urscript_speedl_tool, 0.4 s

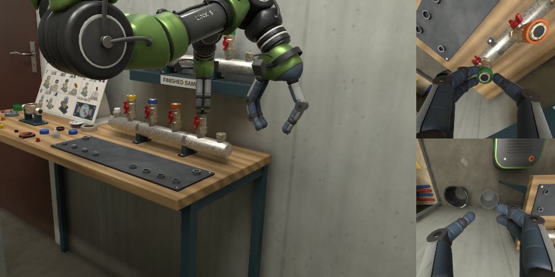R 135 180 751, -1 100 0, -84 0 54, 37, tips 0 -28 146, 12 27 147, -12 27 147. L -10 225 1120, 0 100 0, -5 0 100, 22, tips 0 20 145, 12 -19 147, -12 -19 146. Base. Camera 375, 1 28 96, 100 -3 0

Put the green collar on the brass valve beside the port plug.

speedl(in_tool([0.000, 0.000, 0.000, 0.00, 0.00, 0.00]), a=5) # right
rq_move(180) # right
set_thumb([0.000, 0.000, 0.000]) # right
set_index([0.000, 0.000, 0.000]) # right
set_middle([0.000, 0.000, 0.000]) # right
speedl(in_tool([0.000, 0.000, 0.000, 0.00, 0.00, 0.00]), a=5) # left
rq_move(208) # left
set_thumb([0.000, 0.021, 0.006]) # left
set_index([0.000, -0.019, 0.006]) # left
set_middle([0.000, -0.021, 0.006]) # left
set_base([0.000, 0.000, 0.000])
